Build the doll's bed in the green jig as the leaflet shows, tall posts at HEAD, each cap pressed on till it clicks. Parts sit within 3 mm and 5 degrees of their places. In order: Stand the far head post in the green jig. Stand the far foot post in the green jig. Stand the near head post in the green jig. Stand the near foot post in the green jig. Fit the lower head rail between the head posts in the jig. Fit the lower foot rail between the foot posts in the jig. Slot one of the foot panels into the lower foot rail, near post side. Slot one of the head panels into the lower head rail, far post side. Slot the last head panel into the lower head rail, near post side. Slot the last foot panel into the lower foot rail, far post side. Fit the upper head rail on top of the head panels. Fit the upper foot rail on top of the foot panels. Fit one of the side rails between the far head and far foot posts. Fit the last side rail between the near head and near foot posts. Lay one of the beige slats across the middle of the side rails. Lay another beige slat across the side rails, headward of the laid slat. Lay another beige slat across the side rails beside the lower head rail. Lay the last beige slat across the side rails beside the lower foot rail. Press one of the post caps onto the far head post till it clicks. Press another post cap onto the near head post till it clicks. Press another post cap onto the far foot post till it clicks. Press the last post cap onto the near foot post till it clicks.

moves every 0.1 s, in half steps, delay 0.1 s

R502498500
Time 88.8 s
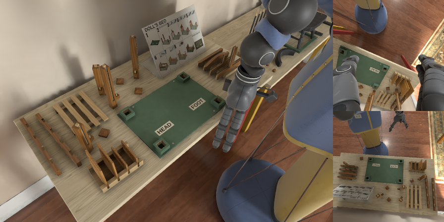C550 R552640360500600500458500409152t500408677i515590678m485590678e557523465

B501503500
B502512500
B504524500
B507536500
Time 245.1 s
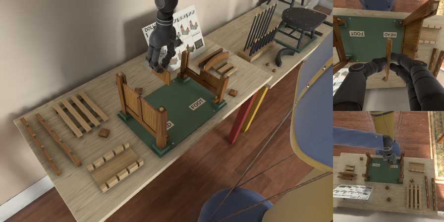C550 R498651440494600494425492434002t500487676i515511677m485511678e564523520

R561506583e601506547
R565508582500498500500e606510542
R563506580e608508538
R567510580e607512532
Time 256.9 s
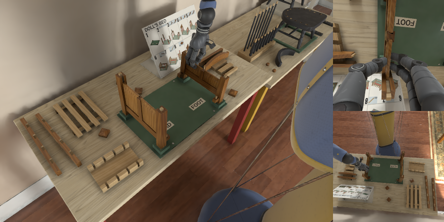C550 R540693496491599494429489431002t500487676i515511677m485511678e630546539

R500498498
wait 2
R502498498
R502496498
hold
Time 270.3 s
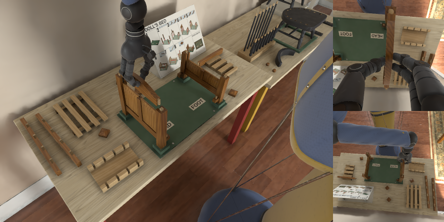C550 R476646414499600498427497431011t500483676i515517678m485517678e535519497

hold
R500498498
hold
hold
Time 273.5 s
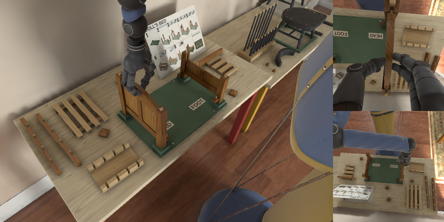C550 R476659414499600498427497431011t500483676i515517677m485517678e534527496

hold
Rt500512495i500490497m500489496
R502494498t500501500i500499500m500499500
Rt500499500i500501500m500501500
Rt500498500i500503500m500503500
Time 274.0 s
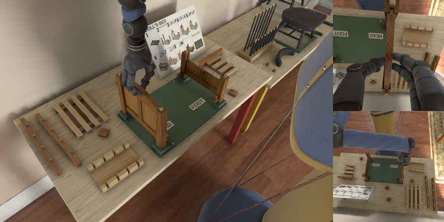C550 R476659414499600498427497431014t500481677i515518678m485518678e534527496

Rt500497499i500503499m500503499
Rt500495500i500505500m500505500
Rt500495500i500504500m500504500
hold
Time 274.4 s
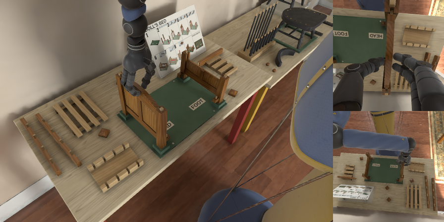C550 R476659414499600498427497431023t500477676i515522678m485522678e534527496

R499488496
R501466496
R506448503502498500500t500498500i500502500m500502500
R516442514502492500500
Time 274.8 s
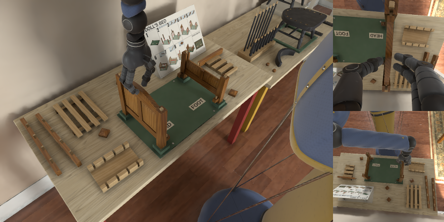C550 R476654414498600498427497431027t500475676i515524678m485524678e534525497

R529450535500482500500t500498500m500502500
R548468558500472500500
R563486576500466500500
R565500582500464500500e583492564
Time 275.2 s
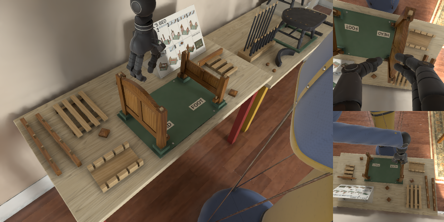C550 R484646424498600498439497421031t500473676i515526678m485526678e543518504

R566512584500462498500e585494559
R565518582500462498500e586504557
R565520580500464500500e590510555
R565522580500464500500e591510550
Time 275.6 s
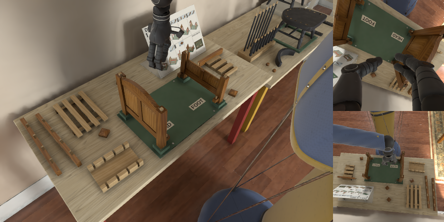C550 R498649443499600497464497407031t500472676i515526678m485526678e562517518

R567524582502464500500e591512547
R565524582502466500500e592512542
R563524582500468500500e594512538
R565524582500468498500e596514536
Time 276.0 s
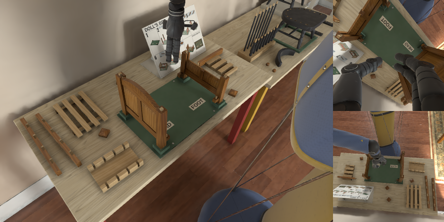C550 R510654460499600497487497401031t500472676i515526678m485526678e582519528

R563524582500470500500e601530533
R563526582500472500500e607546532
R564526584502474500500
R564526584502476500500
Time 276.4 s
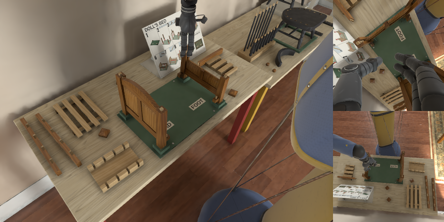C550 R526660481500600496512496401031t500472676i515526678m485526678e604525536

R561526581502478500500
R561528581500480500500e594534510
R561526583500482500500e594534508
R562526585502484500500e583520503
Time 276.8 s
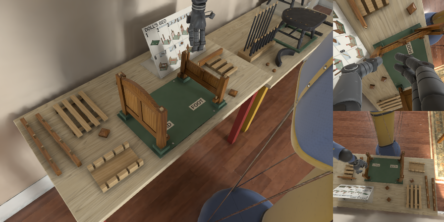C550 R539667500501600495528495404031t500472676i515526678m485526678e625530539

R560528585502484500500
R557528583502486500500
R559528583502488500500
R560528585502490502500
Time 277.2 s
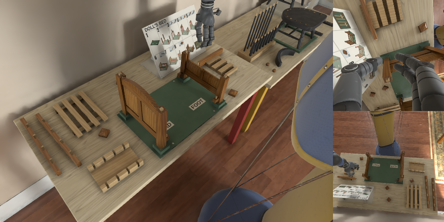C550 R551674520502600496539495408031t500472676i515526678m485526678e641534539

R560530585500490502500e558522492
R557532583500490500500
R557540579502488500500
R552550574502484500500
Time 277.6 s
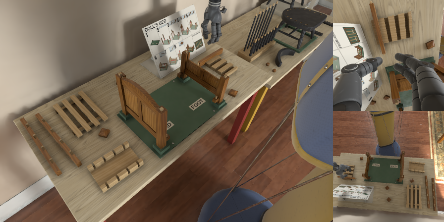C550 R562680537502600495546495411031t500472676i515526678m485526678e654538538

R547564566502482500500
R537576554502480502500
R527580539502480502500
R517574522502482500500
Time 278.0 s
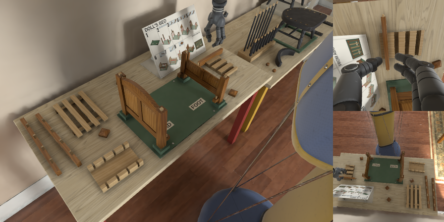C550 R573697553502600495559495419031t500472676i515526678m485526678e655542538

R507560509502486500500
R502542500502490502500
R501524496502494502500
R501510496502496502500
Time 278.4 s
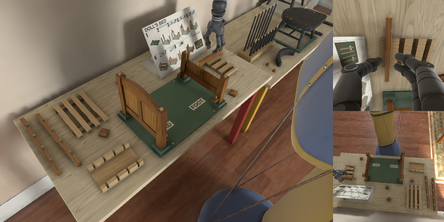C550 R574710555503600496566495425031t500472676i515526678m485526678e649547538

R502504498
hold
R500498498500500500500
hold
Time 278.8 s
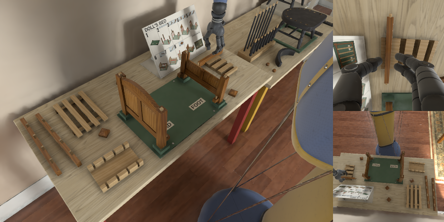C550 R574711555502600497567496426031t500472676i515526678m485526678e648548538

hold
hold
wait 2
R499520496
R499542496
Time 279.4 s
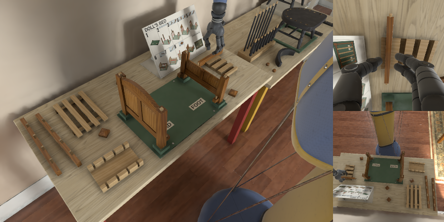C550 R574712555502600496567496426031t500472676i515526678m485526678e648548538

R499546496
R500534498500500500500
R502516498
R502502498
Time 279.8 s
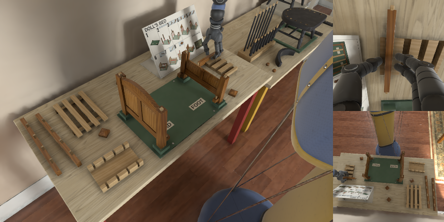C550 R574721555503600496567495426031t500472676i515526678m485526678e643552538

hold
Rt500504500i500496500m500496500
Rm500495500
Rt500505500i500496500m500495500
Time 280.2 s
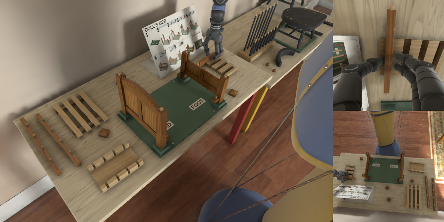C550 R574722555503600496567495426027t500474676i515524678m485524678e643553538

Rt500504500i500496500m500495500
Rt500504500i500496500m500495500
Rt500504500i500496500m500495500
Rt500504500i500496500m500495500
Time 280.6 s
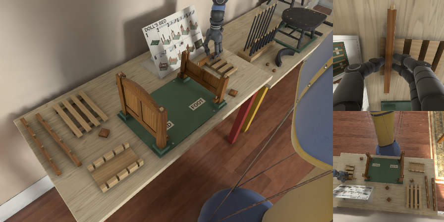C550 R574722555503600496567495426017t500479676i515519678m485519678e642553538

Rt500499500i500495500m500500499
Rt500504498i500497499m500496498
Rt500514495i500492497m500489496
Rt500522491i500486494m500484494
Rt500523490i500484493m500482493
R501492496i500483493
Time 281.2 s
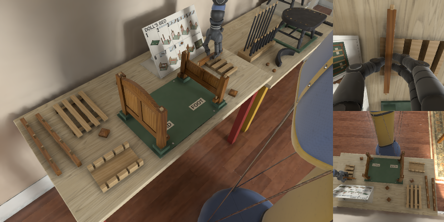C550 R574722555503600496567495426012t500482676i515517678m485517678e642553538

R501480496
R500466498500502500500m500482493
R502454498500504500500
R503446496500508500500
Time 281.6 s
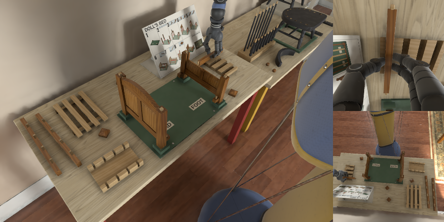C550 R574718555503600496567495426012t500482676i515517678m485517678e644551538

R503426492500518500500
R500406488500530498500
R501400478500536498500
R502402467498536500500
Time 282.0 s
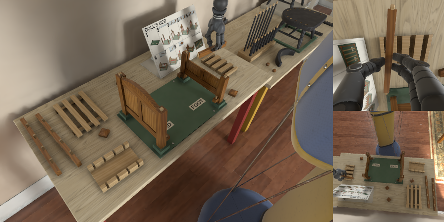C550 R574703554502600496556496418012t500482676i515517678m485516678e654546538

R504408457498536500500
R505418447500536498500
R503428431500538498500
R501436419498538498500
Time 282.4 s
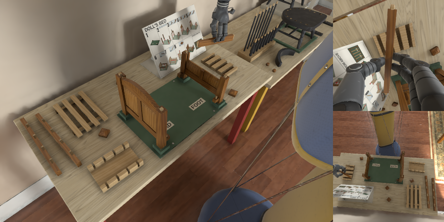C550 R575686547500600496535496406012t500482676i515517678m485516678e667541536

R504448409498536498500
R503458399498534500500
R500466395498534500500
R493470398498534498500e492494503
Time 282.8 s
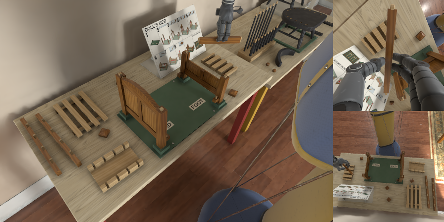C550 R576673527500600496505496400012t500482676i515517678m485516678e674539534

R485474401498536498500e477494507
R474474409498536500500
R467478418498536500500
R458482427498536498500
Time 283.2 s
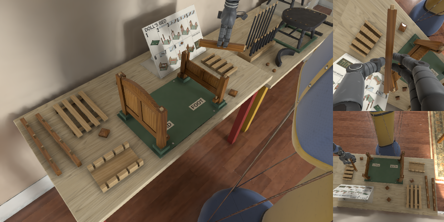C550 R573667506498600496478496403012t500482676i515517678m485516678e670539535

R449486436498536498500
R442488445500536500500
R443494451500536500500
R450502456498534500500e432500507
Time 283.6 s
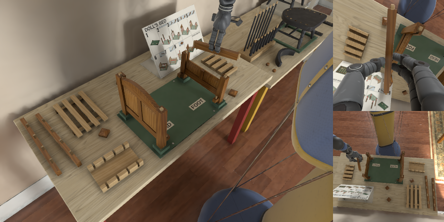C550 R562664492498600496452496412012t500482676i515517678m485516678e655539538

R459508465498528500500
R471514476500524500500
R482518482500520502500
R488518487500514502500
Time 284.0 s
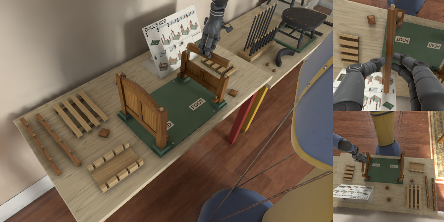C550 R553667485498600496434496425012t500482676i515517678m485516678e641540539

R495514493500510500500
R497512494500506500500
R499508496500504502500
R502504498
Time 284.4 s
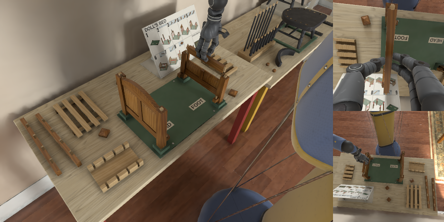C550 R551671484497600497428496431012t500482676i515517678m485516678e637542539

hold
hold
hold
R499496496
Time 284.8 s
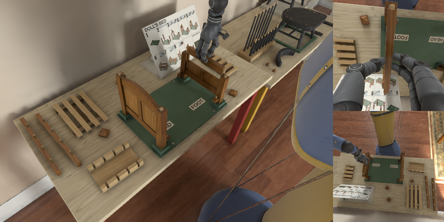C550 R551672484496600497427495432012t500482676i515517678m485516678e638542539

hold
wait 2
R502498498
R502504498
R500508498
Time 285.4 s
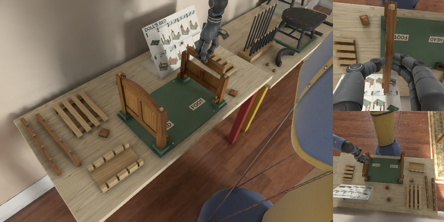C550 R551672484496600497427495432012t500482676i515517678m485516678e638542539

R500508498i500482492
R501506496
R501506496
R501508496
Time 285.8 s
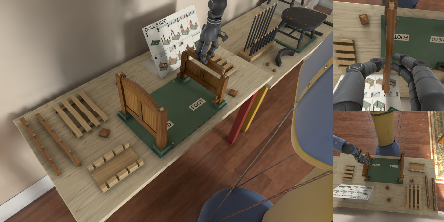C550 R551674484496600497427495432012t500482676i515516678m485516678e637543539

R502508498
R500506498
R499506496
R501508496
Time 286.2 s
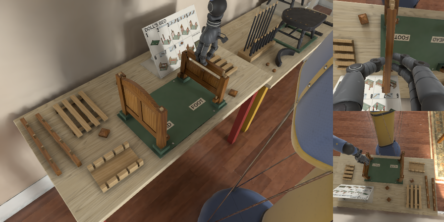C550 R551677484496600497427495432012t500482676i515516678m485516678e636545539

R502508498
R502508498
R500508498
R499506496
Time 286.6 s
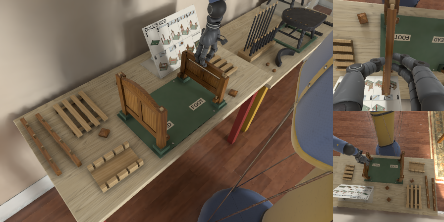C550 R551679484496600497427495432012t500482676i515516678m485516678e636546539

R499506496
R501508496
R502508498
R502506498
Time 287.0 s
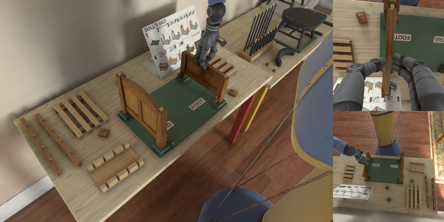C550 R551681484496600497427495432012t500482676i515516678m485516678e635547539

R502506498e496498499
R501508496
R499508496
R500504498
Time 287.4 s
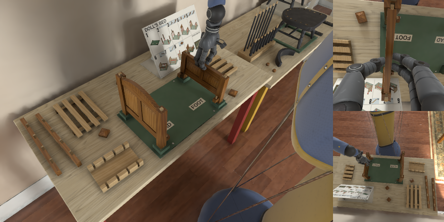C550 R551684484496600497427495432012t500482676i515516678m485516678e634547539

R502494498
hold
hold
hold
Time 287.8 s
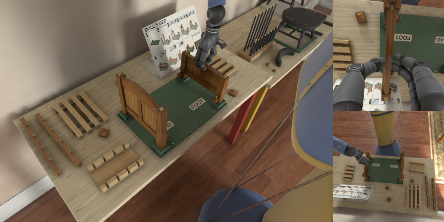C550 R551684484496600497427495432012t500482676i515516678m485516678e634547539

hold
hold
R502494498t500515494i500488495m500489496
Rt500503499i500497499m500497499
Rt500499500i500501500m500501500
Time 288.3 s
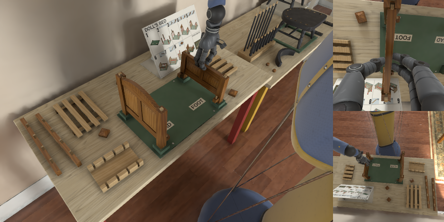C550 R551684484496600497427495432012t500482676i515516678m485517678e634547539

Rt500498500i500502500m500502500
Rt500497500i500503500m500503500
Rt500496500i500505500m500505500
Rt500496500m500505500
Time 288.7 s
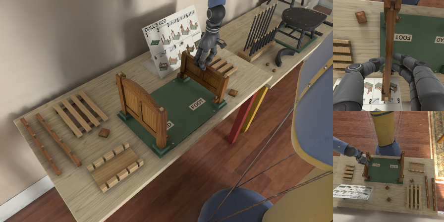C550 R551684484496600497427495432017t500479677i515519678m485519678e634547539

hold
Ri500502500
hold
R500492498
R499474496
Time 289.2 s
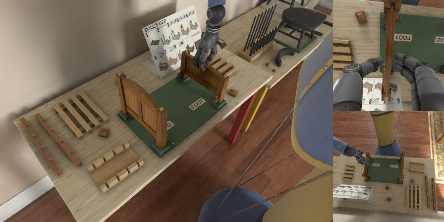C550 R551684484496600497427495432026t500475677i515524678m485524678e634547539

R501452496
R501430496
R501414496
R502408498e520462499
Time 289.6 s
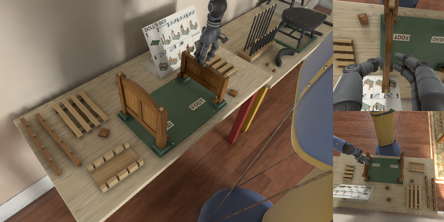C550 R551674484496600497427495432026t500475677i515524678m485524678e637544539

R502410498
R499414496
R499424496
R499440496
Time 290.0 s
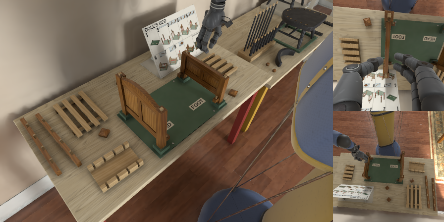C550 R551657484495600497427494432027t500475677i515524678m485524678e642536539

R502456498
R502478498
R499492496
hold
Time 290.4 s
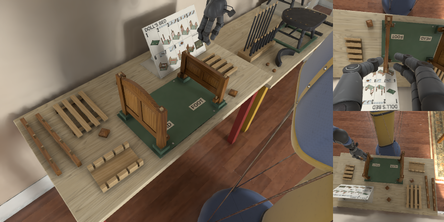C550 R551646484496600497427495432027t500475677i515524678m485524678e644534539

hold
hold
hold
R501498496
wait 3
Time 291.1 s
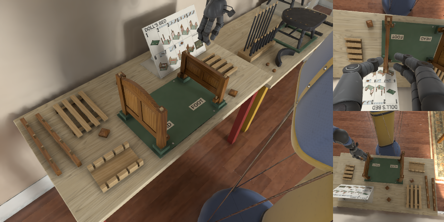C550 R551646484496600497427495432027t500475677i515524678m485524678e643534539

B501503500
B503511500
B506521500
B509530500
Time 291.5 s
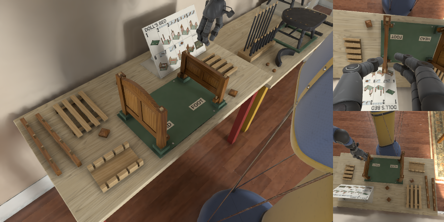C550 R549646482496600496427495432027t500475677i515524678m485524678e641534538

B512538500
B515546500
B517553500
B518559500
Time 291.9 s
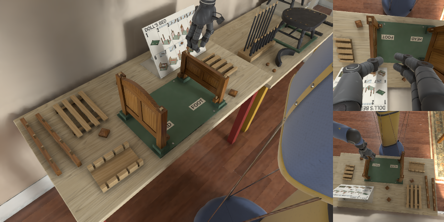C550 R538646469496600497427495431027t500475677i515524678m485524678e629533525

B518563500
B519564500
B520565500
B520564500
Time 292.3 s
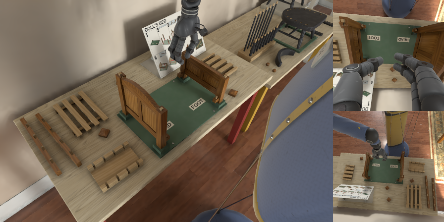C550 R517646446496600497427495432027t500475677i515524678m485524678e611534505

B519561500
B518558500
B516552500
B513545500
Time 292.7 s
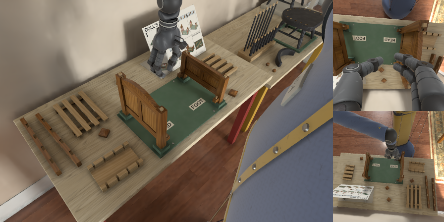C550 R499646426496600497427495432027t500475677i515524678m485524678e593534484

B511538501
B509529501
B506519500
B503509500
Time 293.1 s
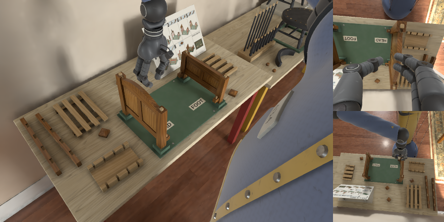C550 R488646414496600497427495431027t500475677i515524678m485524678e582534471

hold
hold
hold
R497496492
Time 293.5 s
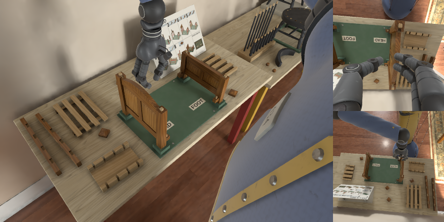C550 R488646414496600497427495432027t500475677i515524678m485524678e580534469

hold
hold
hold
hold
